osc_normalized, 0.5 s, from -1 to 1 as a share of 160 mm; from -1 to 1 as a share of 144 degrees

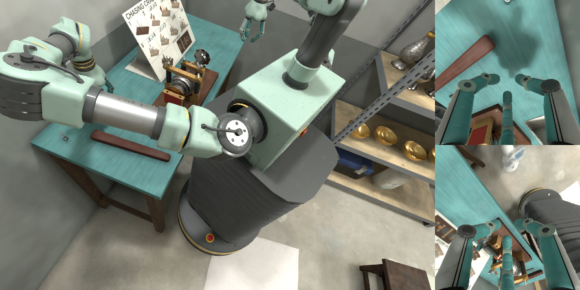R 385 -337 1031, 0 0 -100, -76 65 0, 28, tips 0 -22 147, 19 11 147, -19 11 147. L 512 313 914, 0 0 -100, 91 42 0, 32, tips 0 24 146, 21 -12 146, -21 -12 147. Base. Camera -83 478 1522, 27 -50 -83, -71 -68 18

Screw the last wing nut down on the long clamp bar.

[0.000, 0.002, 0.001, 0.000, 0.000, 0.000, 0.61, 0.000, 0.000, 0.000, 0.000, 0.000, 0.000, 0.000, 0.000, 0.000, 0.034, 0.354, -0.123, -0.003, 0.001, 0.293, 0.56, 0.000, 0.000, 0.000, 0.000, 0.000, 0.000, 0.000, 0.000, 0.000, 0.000, 0.000, 0.000]
